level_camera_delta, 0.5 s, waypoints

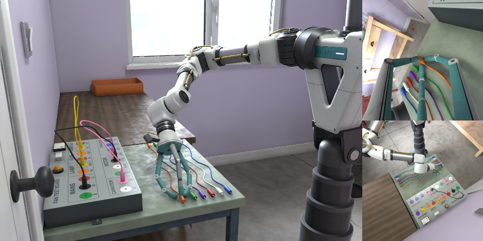R -6 461 807, 21 64 -74, -18 77 61, 18, tips 0 -17 200, 13 5 199, -15 5 198. Base. Camera 474, 0 29 96, 100 1 0

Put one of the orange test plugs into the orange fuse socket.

R501503500500500500496t500497500i477492491m525493491 B500500500
